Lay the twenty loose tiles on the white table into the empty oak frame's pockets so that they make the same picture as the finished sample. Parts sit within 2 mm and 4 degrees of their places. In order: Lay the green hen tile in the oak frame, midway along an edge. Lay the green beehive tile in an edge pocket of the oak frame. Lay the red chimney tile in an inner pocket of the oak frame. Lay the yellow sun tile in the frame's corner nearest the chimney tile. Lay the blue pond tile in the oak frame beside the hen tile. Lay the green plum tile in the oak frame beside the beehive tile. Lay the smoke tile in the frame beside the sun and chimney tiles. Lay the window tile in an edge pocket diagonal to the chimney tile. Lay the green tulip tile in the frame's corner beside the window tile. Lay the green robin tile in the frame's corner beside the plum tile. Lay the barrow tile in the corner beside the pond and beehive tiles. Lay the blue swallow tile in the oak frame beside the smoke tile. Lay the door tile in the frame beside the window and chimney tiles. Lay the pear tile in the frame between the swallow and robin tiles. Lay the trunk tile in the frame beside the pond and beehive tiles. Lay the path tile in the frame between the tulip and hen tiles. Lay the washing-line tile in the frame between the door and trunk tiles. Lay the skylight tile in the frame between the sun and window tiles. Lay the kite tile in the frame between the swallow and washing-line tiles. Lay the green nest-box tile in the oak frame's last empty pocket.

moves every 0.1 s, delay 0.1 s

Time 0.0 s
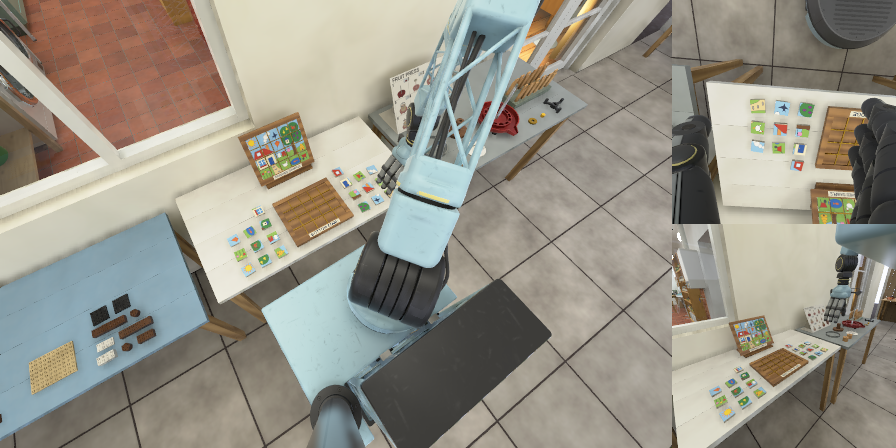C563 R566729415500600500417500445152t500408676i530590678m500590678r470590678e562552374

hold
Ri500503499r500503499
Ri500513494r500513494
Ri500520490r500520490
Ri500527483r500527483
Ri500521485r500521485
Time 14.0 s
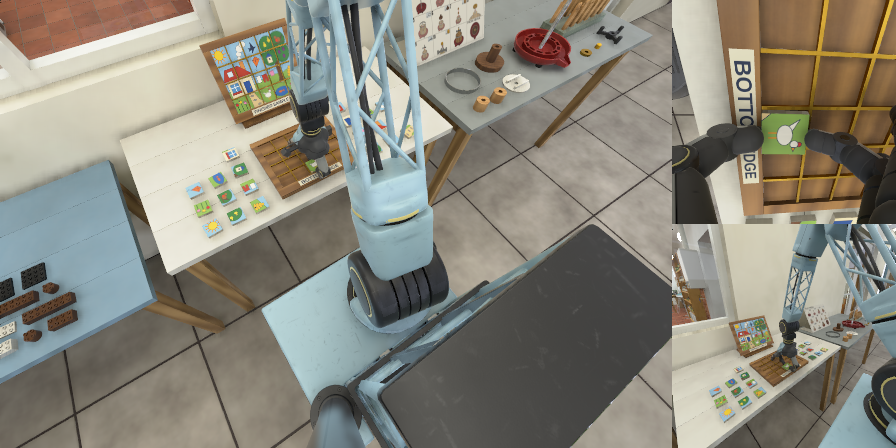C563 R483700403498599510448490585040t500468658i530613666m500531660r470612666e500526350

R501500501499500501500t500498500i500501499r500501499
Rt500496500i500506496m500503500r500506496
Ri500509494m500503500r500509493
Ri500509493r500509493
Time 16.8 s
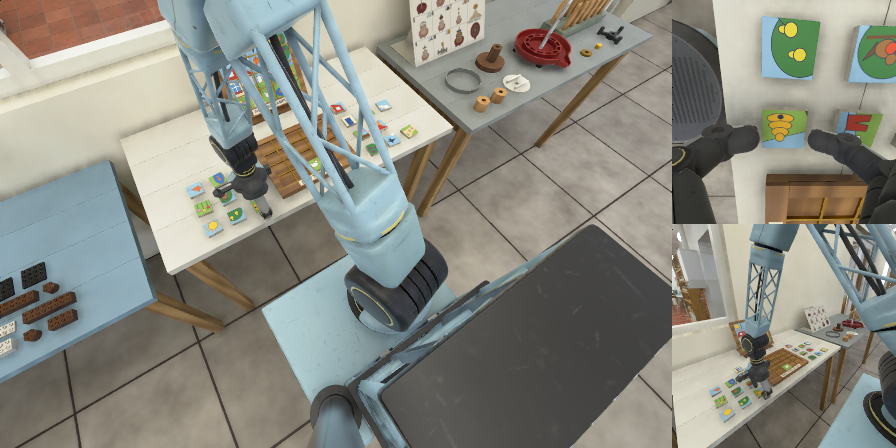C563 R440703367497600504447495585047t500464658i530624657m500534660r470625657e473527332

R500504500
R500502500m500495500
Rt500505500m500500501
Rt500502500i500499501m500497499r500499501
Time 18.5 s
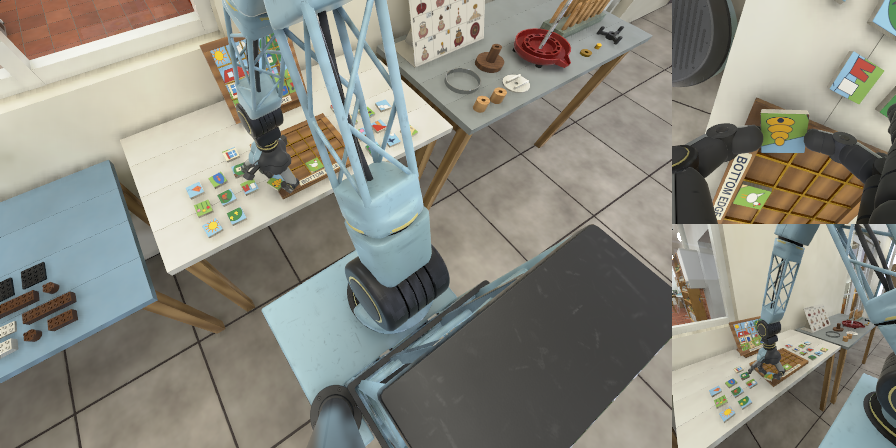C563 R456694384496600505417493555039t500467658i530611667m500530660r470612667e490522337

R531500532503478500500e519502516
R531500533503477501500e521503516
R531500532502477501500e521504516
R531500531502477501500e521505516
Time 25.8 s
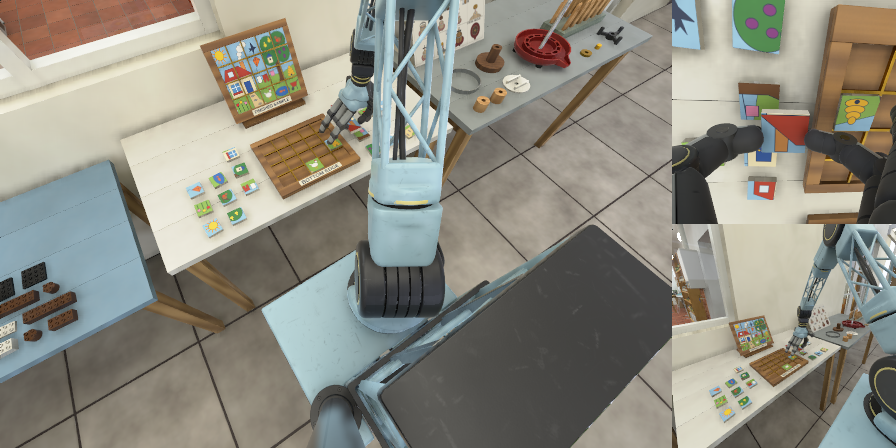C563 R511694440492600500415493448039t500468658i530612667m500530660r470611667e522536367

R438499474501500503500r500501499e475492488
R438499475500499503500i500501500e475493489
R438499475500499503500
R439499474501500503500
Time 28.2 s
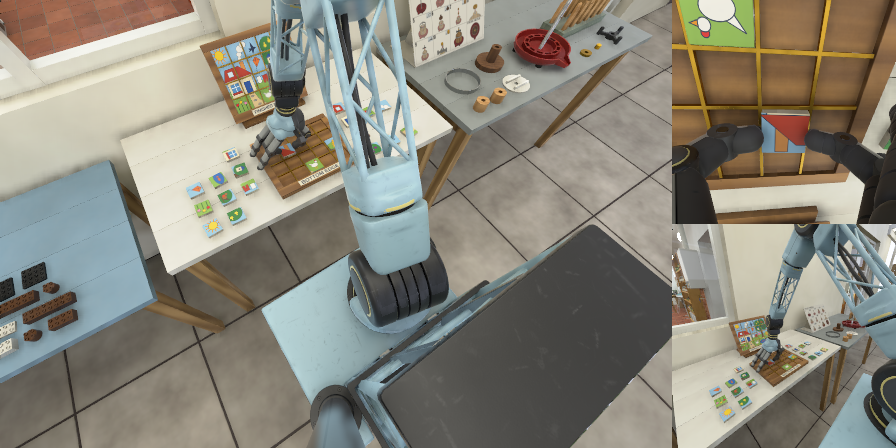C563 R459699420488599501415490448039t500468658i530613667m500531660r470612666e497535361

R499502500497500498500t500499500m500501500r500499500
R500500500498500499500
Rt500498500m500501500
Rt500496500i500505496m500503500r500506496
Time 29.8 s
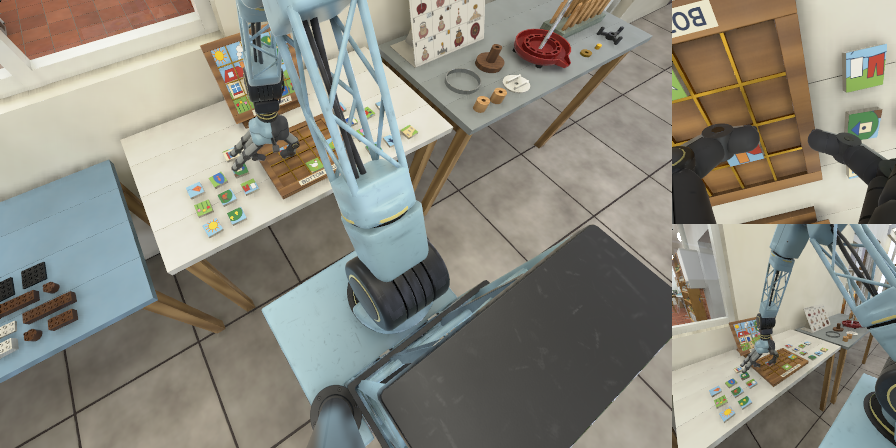C563 R446694402491600501402492482047t500464658i530624657m500534660r470623658e482529345

R472500459499523499500
R473499460499522499500e482494475
R472500461499522499500e487495479
R472500462499522499500e489496481
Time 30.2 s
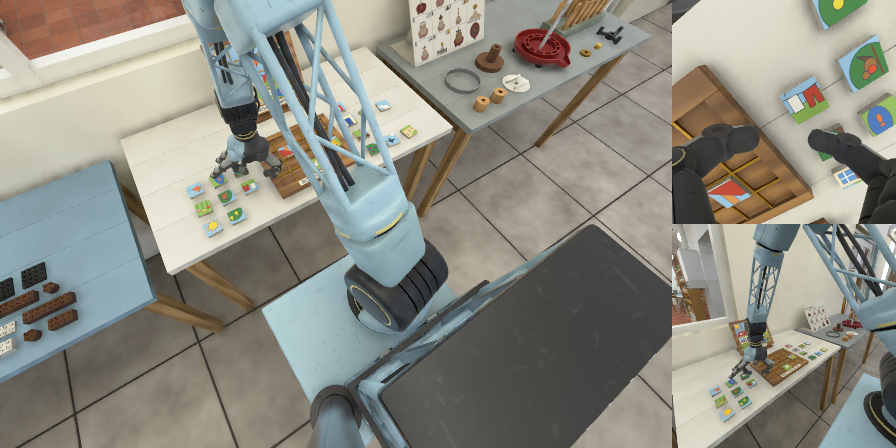C563 R434694385493600502401493515047t500464658i530624657m500534660r470623658e474527333

R473500461499522499500e489497480
R472500460499522499500e489497481
R471501460499523499500e487499481
R471502460499523499500e486500482
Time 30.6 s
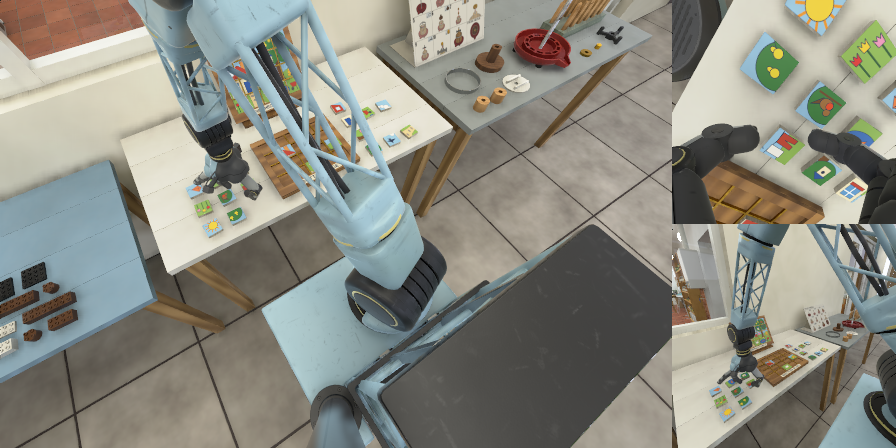C563 R424694371495600503410494542047t500464658i530624657m500534660r470623658e470526327

R472504459499523500500e483502480
R472505460499523500500e479504474
R473506461499522500500
R478506469499518500500
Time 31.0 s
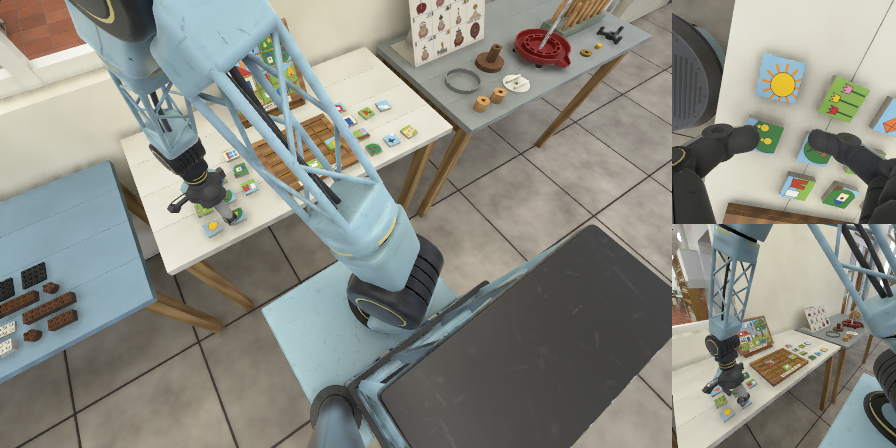C563 R412695354497600504429495570047t500464658i530624657m500534660r470623658e462527318

R485506479499512500500
R492504489500506500500
R497501496500502500500
hold
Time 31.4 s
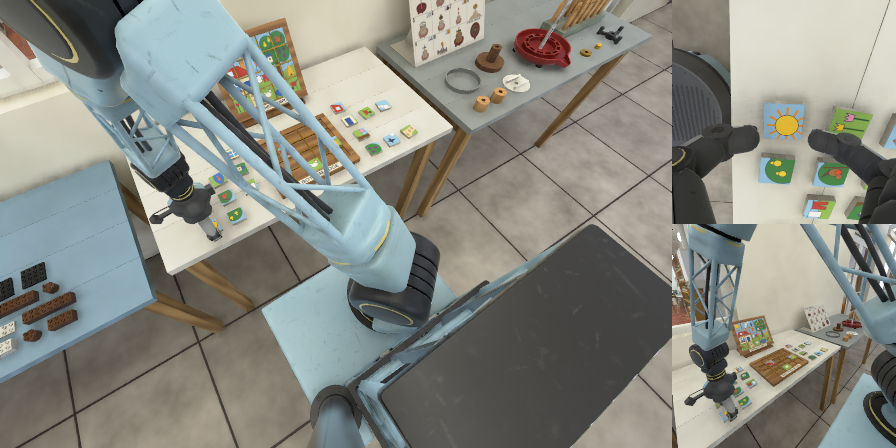C563 R406697347498600504441495581047t500464658i530624657m500534660r470623658e456529310

hold
R500507500
R500513500
R500515501
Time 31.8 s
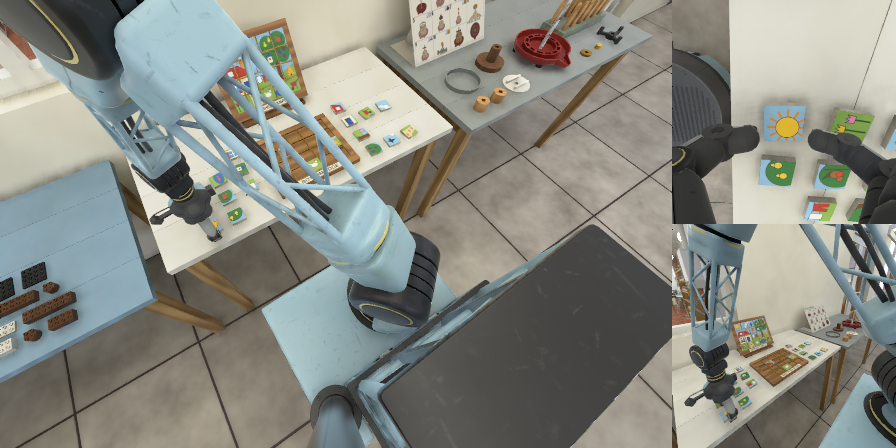C563 R406700347497600504441496581047t500464658i530624657m500534660r470623658e454531311

R500512501t500501500m500498500
R500508500t500504500m500495500
R500505500m500495500
Rm500495500
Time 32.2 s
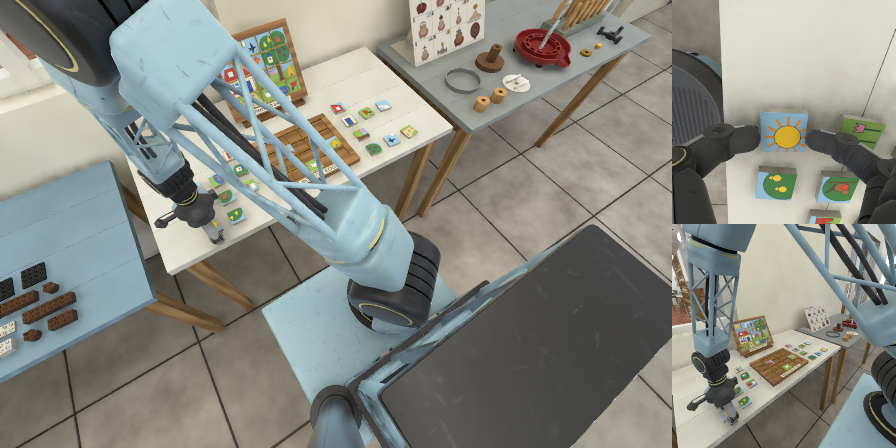C563 R406704347497600503441496581042t500465658i530624657m500531660r470623658e452533312

Rt500505500m500496500
Rt500502500i500499501m500497499r500501499
Rt500504499i500495505m500495498r500497502
R500500500i500493506r500494505
R500495500t500503499i500493506m500496498r500494505
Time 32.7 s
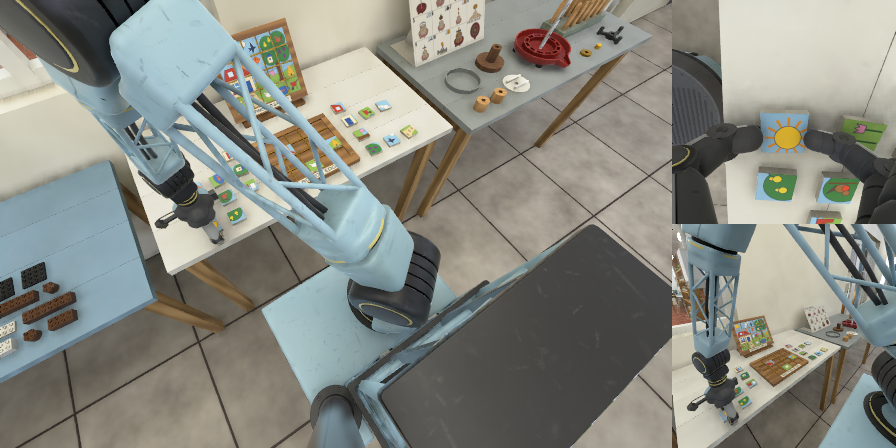C563 R406704347497600504441496581039t500467658i530623658m500530661r470621660e451533312

R500490501500499500500t500502499i500493505
R502483503500498500500i500493505
R505480509500495500500m500497499
R511482526501486500500i500495503
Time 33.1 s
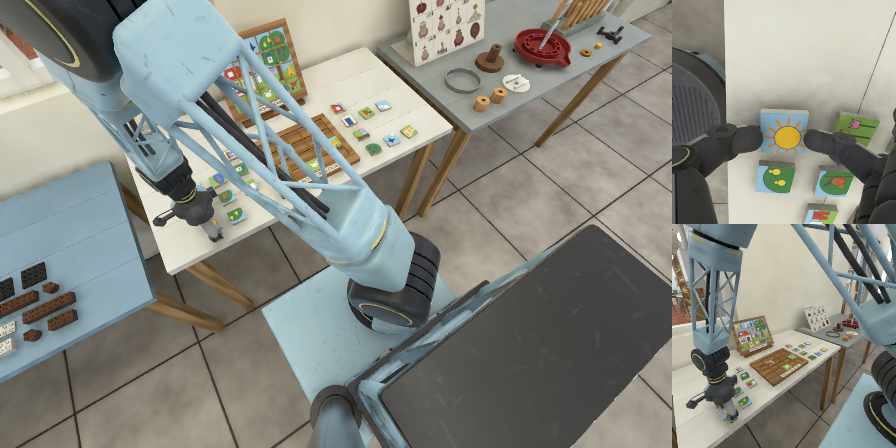C563 R406700347497600503440496580039t500467658i530614665m500530660r470614666e454531311

R518486542502477500500i500498501r500502498
R521491549502474500500
R521496547502475500500i500501499
R520499546502475500500i500502499r500505496
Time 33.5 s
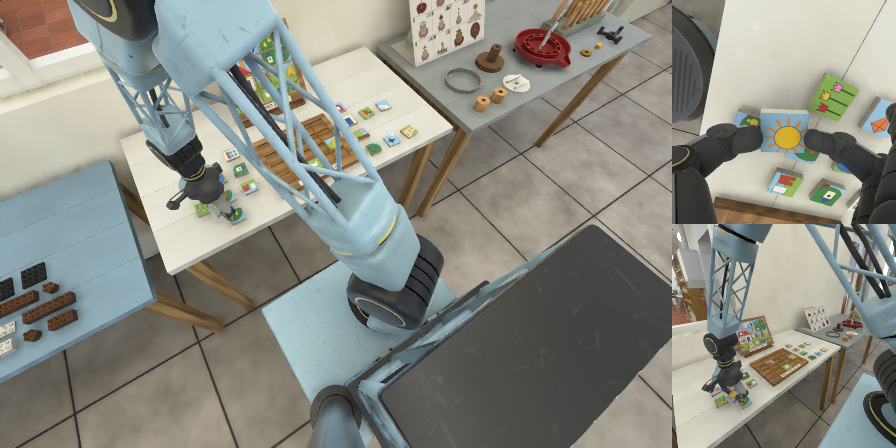C563 R414694364496600505417494556039t500467658i530610668m500530660r470612667e465527324

R520500546502476500500
R520500545503477501500
R520500544503477501500
R519500543502477501500
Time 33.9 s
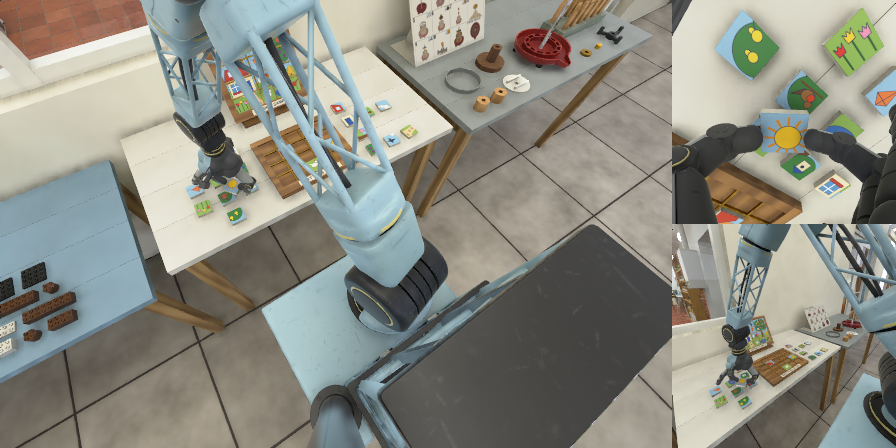C563 R422694383494600507403492523039t500467658i530612667m500530660r470614666e475529338

R519499543502477501500
R519499542502477501500
R519499542502478502500
R519500542501478502500
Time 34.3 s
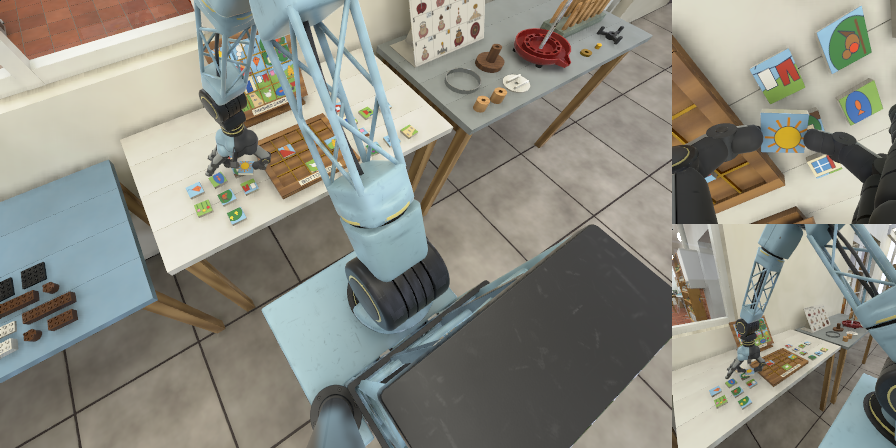C563 R429694399491599506401492493039t500467658i530612667m500530660r470614666e484531349

R520500543501477502500e530512530
R519501544502477502500
R516501537502481502500
R512501526501486502500
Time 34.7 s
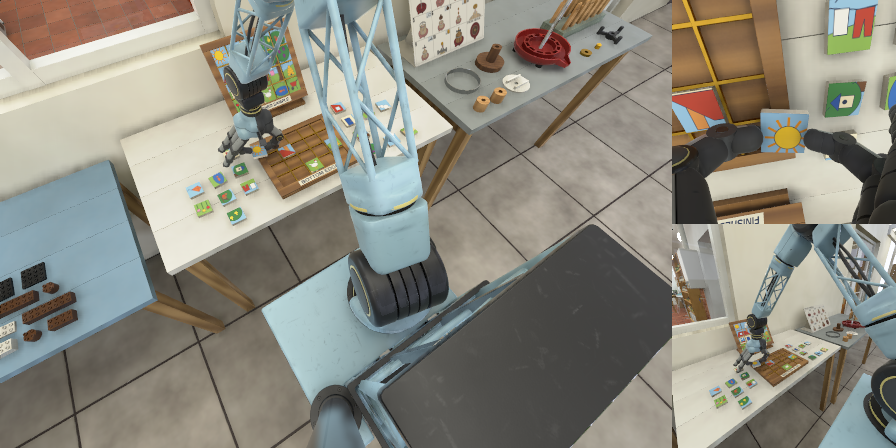C563 R438694419487599504410490457039t500467658i530612667m500530660r470614666e500538364

R507500514500492501500
hold
R500500501501500500500
hold
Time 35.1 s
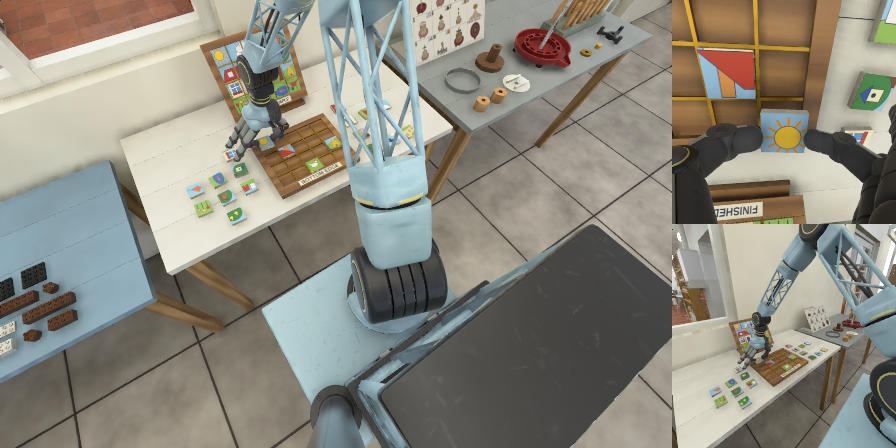C563 R440694424485599503416489448039t500467658i530612667m500530660r470614666e504539367

hold
R500504500501500499500
R499508499501500498500
R498510499501500498500
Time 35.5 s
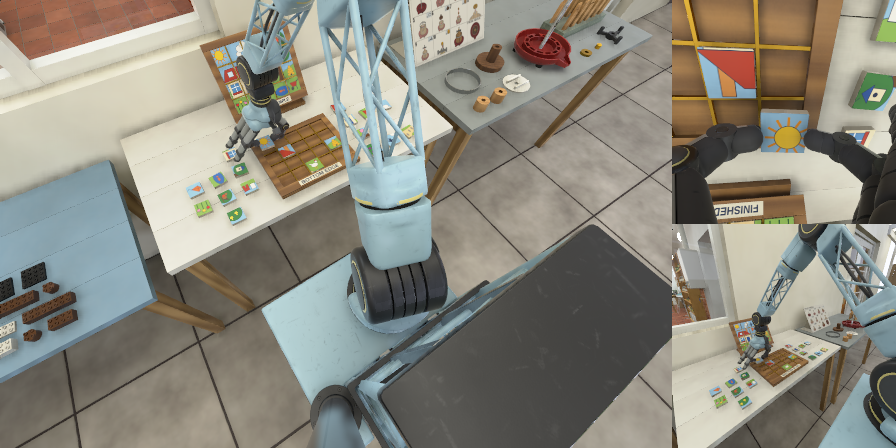C563 R440695424486599504415490448039t500467658i530612667m500530660r470614666e501540367

R500508500
R501506500
R500504499
R500502499
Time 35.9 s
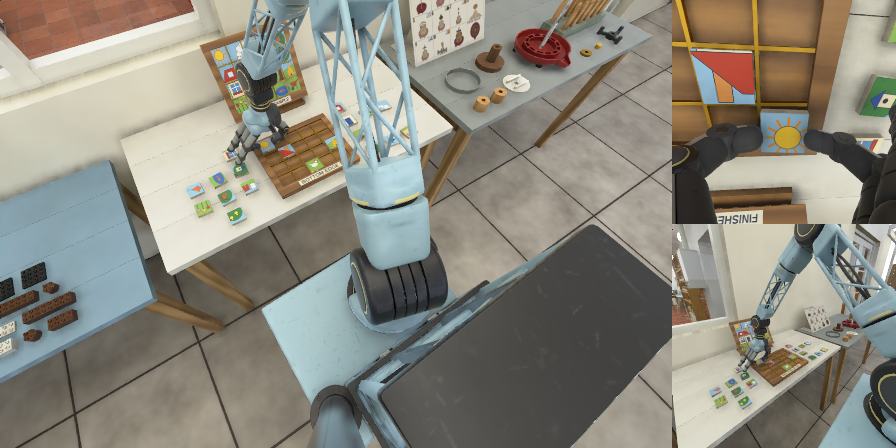C563 R440699424488599505415492448039t500467658i530612667m500530660r470614666e500541368

R502501499
R501501500497499498500
R500502501495499497500t500501499m500498499r500503498
R499503501495500497500m500499500r500501499
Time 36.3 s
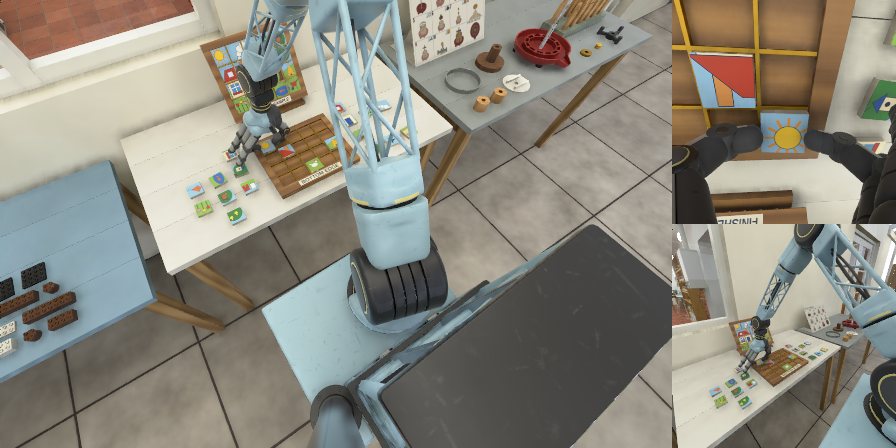C563 R441699424488599503415492447039t500467658i530612667m500530660r470614666e500542369

R500501500497500498500t500499500m500501500r500499500
R500500500498500499500r500499501
Rt500498500i500501499m500502500r500501500
Rt500496500i500506495m500504500r500505496
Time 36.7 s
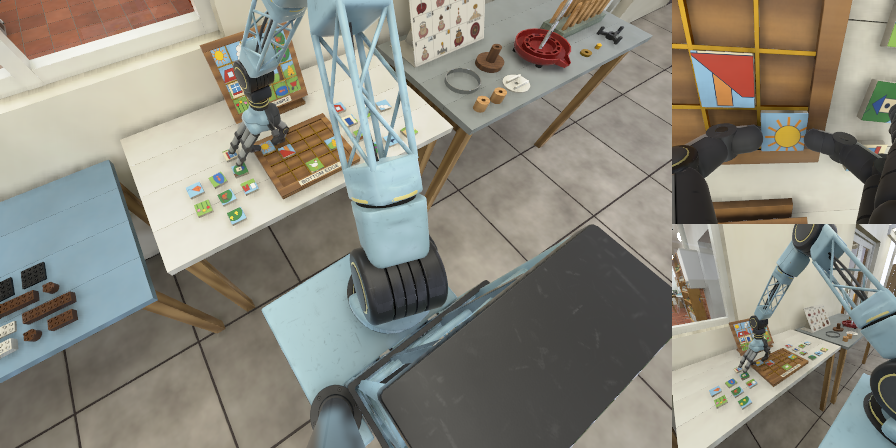C563 R441700424492600498415492447040t500467658i530612667m500530661r470614666e499544371

Rt500497500i500509493r500507494
Ri500509493r500508493
R500499500i500507495r500506495
R500496500
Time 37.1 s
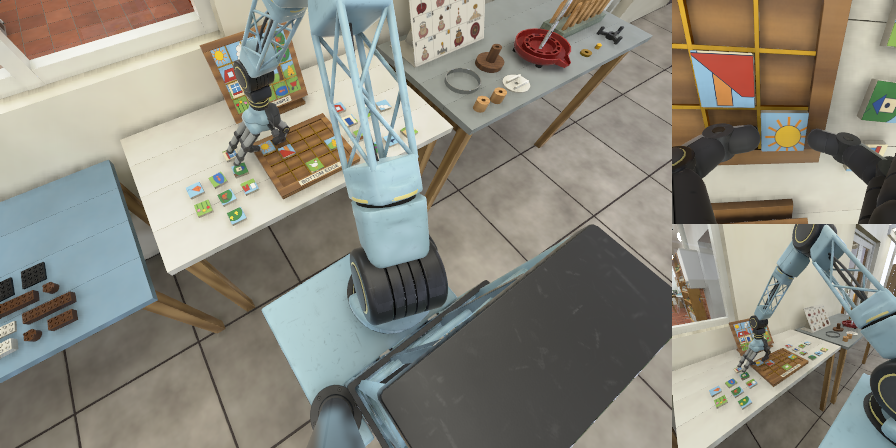C563 R441700424492600498415492448047t500464658i530620661m500534661r470621660e499544371

R499493500i500502498r500502498
R497490497
R491489492500499500500
R473489477500498499500
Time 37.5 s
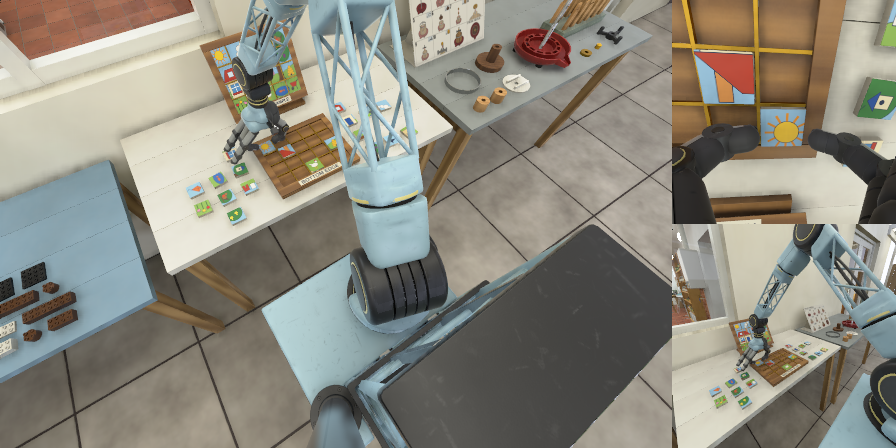C563 R440697423492600498415492448047t500464658i530624657m500534661r470624657e499542369

R455491463500497498500
R445496455500496498500
R446501455500496498500
R448505456500496498500
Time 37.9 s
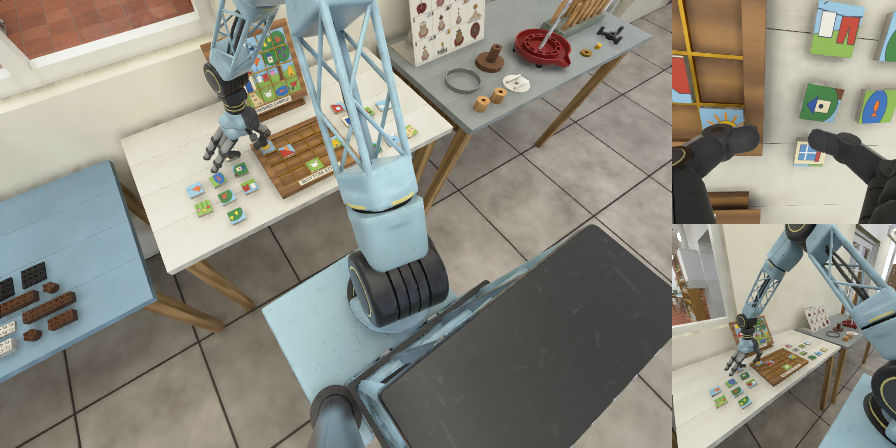C563 R424694411493600498417493444047t500464658i530624657m500534661r470625657e490540364

R450507458500496498500
R463508468
R478506481500498500500
R490503492
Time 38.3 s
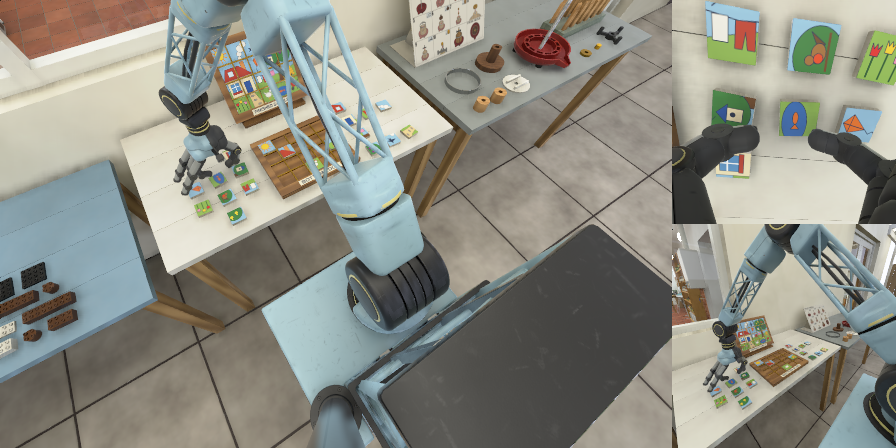C563 R404697393497600498420496440047t500464658i530624657m500534661r470625657e473543357

hold
hold
hold
R501507501
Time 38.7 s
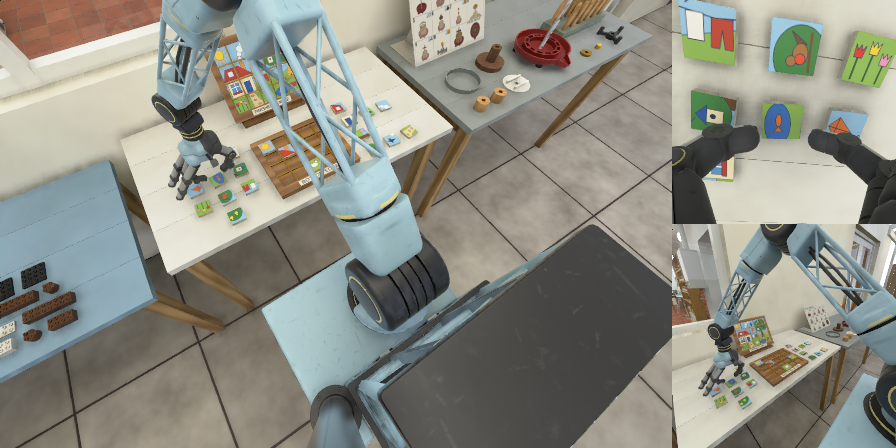C563 R402698392496600498421496439047t500464658i530624657m500534661r470625657e473543357

R500513501500501500500
R500515501
R500512500t500501500m500499499
R501508500500500500500t500504500m500496499
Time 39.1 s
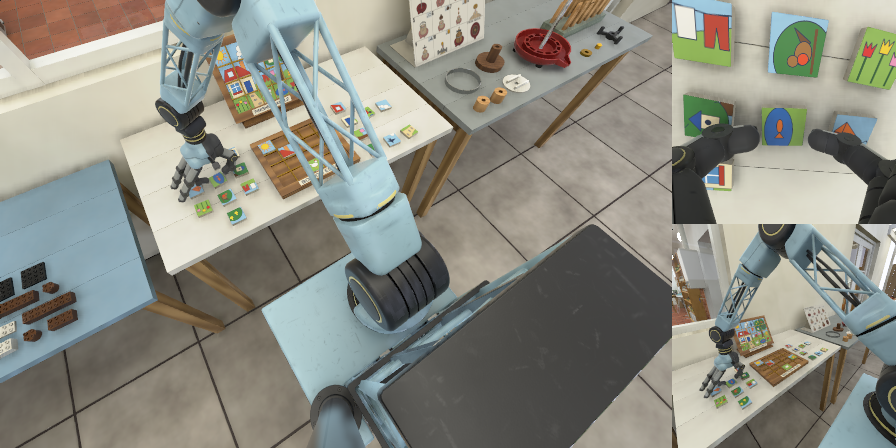C563 R402702392496600497420496440047t500464658i530624657m500534661r470625657e471546359

R501505500
R500502500m500495500
Rt500505500m500495500
Rt500503499i500499501m500498499r500499501
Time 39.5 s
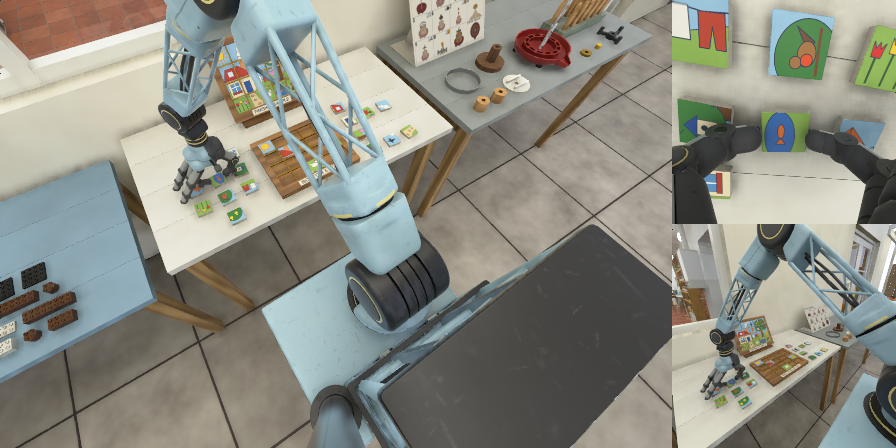C563 R402704392496600498420496440041t500466658i530624657m500530660r470625657e470547359

Rt500504499i500494505m500496498r500494505
Ri500493506r500493506
Ri500492506r500492506
R500496499i500492506r500492506
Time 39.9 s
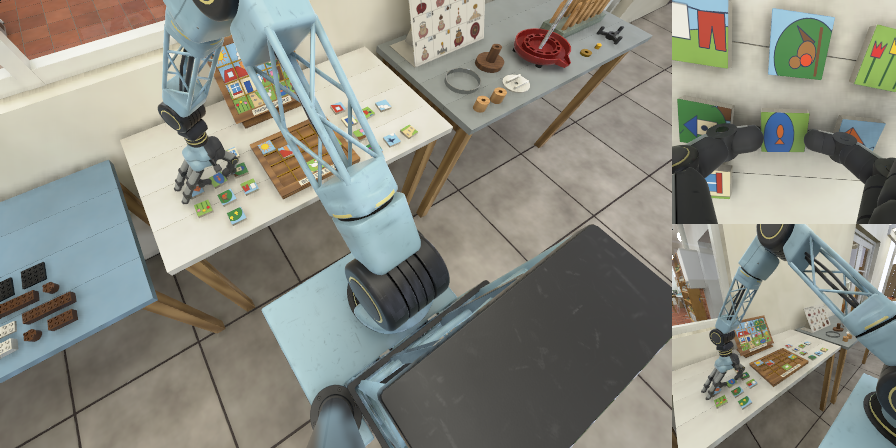C563 R402704392497600498420496440039t500467658i530620661m500530660r470620661e470547359

R500491499i500492506m500497499r500492506
R503484501500501500500t500503499i500493505r500493505
R509480502500504500500
R528480506500514501500t500502499i500498501r500498501
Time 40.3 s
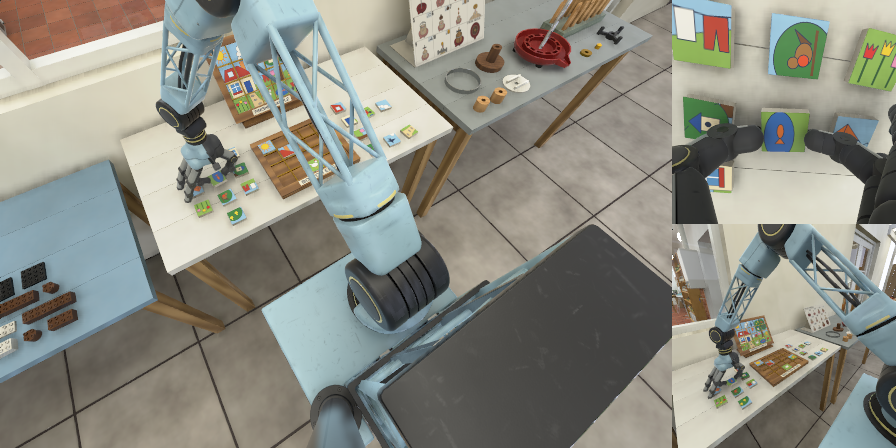C563 R403700392497600498419496441039t500468658i530610668m500530660r470610668e473543357

R548483510500524502500i500501500
R560489513501530502500i500502499m500497499r500502499
R561495512501531502500i500502499
R560500511501530501500i500501499r500502499
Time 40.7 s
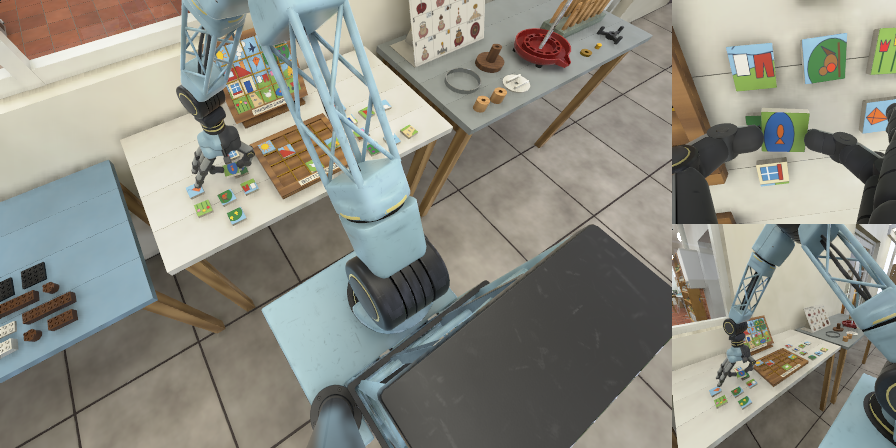C563 R419694396494600500406494467039t500468658i530610668m500530660r470609668e481535353

R560500512501530501500r500501499
R560500512502530501500i500501499
R560500512502530500500r500501499
R559500512502530500500
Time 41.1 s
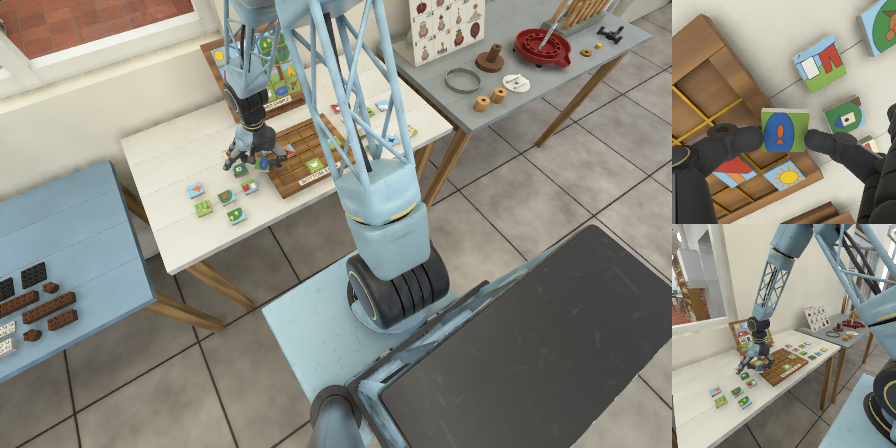C563 R448694401492599506402491516039t500468658i530611667m500530660r470611667e493527348

R559500512502530500500
R559500512502530499500
R559500512502530499500
R558500511502530499500
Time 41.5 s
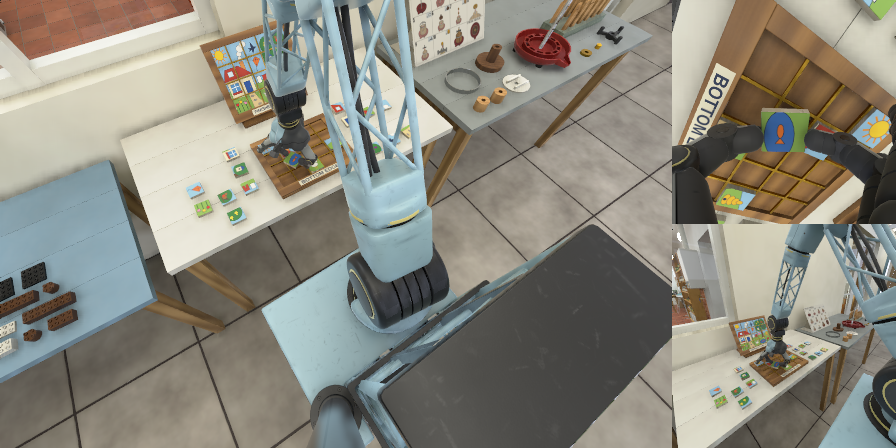C563 R469694405495599511416490552039t500468658i530612667m500530660r470612667e497525346

R555501511503528498500
R542501508502521498500
R526501506501514498500
R513501503
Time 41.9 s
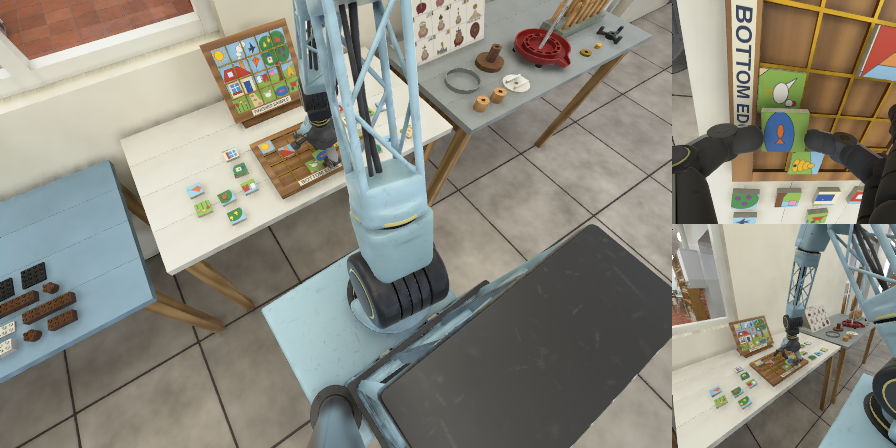C563 R493694410501599515444488582039t500468658i530612667m500530660r470612667e500524346

hold
R500500500500500500500
hold
hold
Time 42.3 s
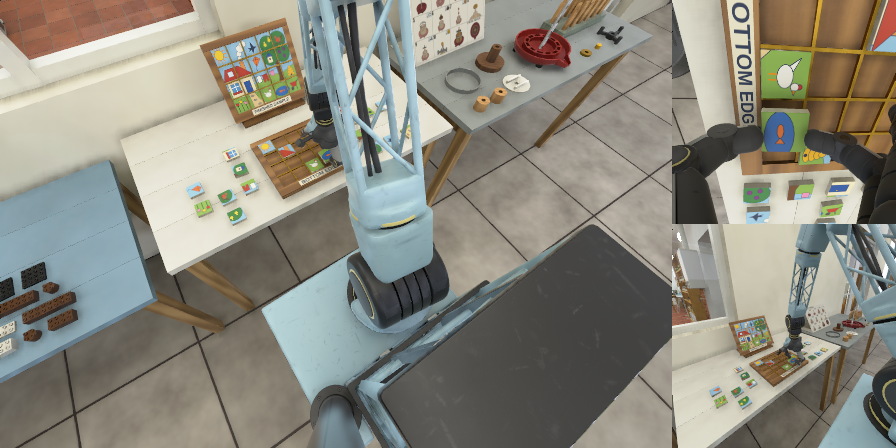C563 R495694410502599515447488584039t500468658i530612667m500530660r470612667e500524346

R499504500499500499500
R500507500498500498500
R500509501
R500507501
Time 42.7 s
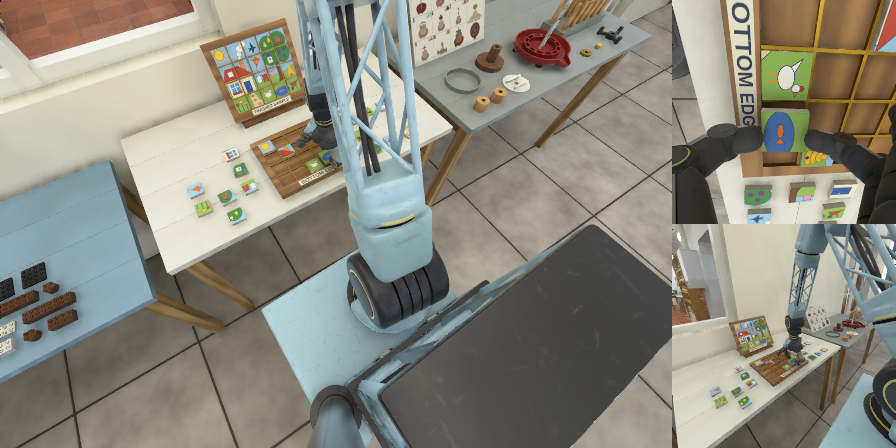C563 R495696410504599514447491584039t500468658i530612667m500530660r470612667e498526348

R500506500
R500504499
R500502498
R500500498500500501500
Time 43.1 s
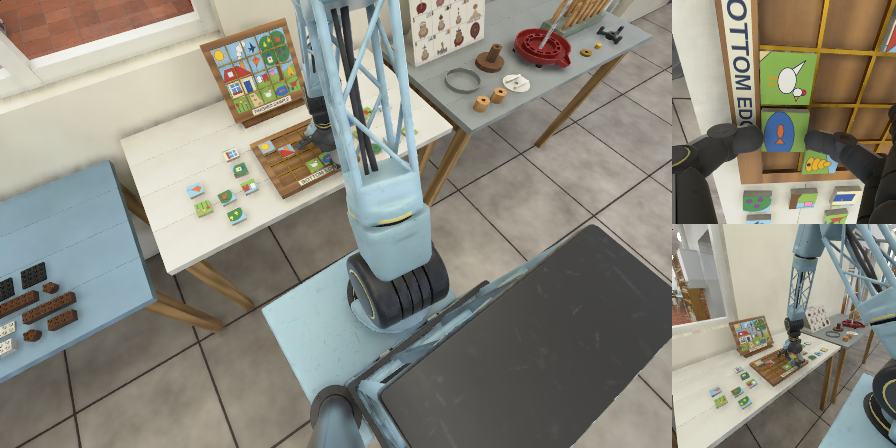C563 R495699410504599513447491584039t500468658i530612667m500530660r470612667e497527349

R500501499498500503500
R501502500497500505500t500501500i500501499m500498499
R501502501497500505500i500501500m500499500
R501501501498500504500t500499500i500500501m500500499
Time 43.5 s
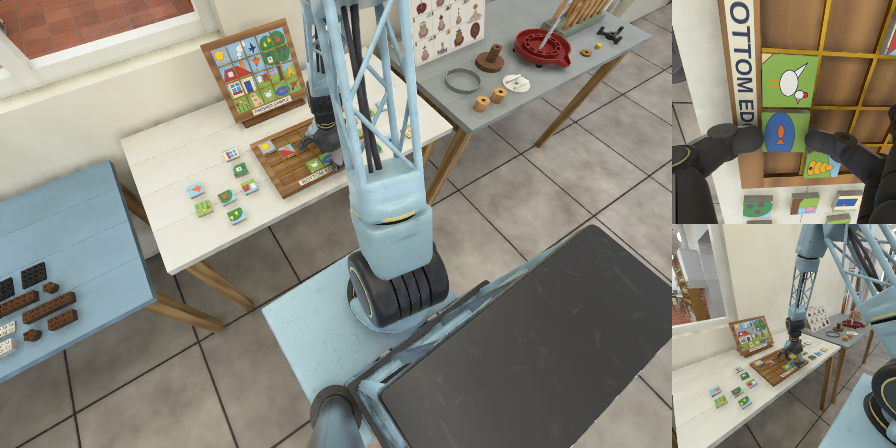C563 R495699410500599511447490585039t500468658i530612667m500531660r470612667e504527352

Ri500499501m500501500
Rt500498500i500500499r500501499
Rt500496500i500502498m500503500r500506495
Ri500507495m500503500r500509493
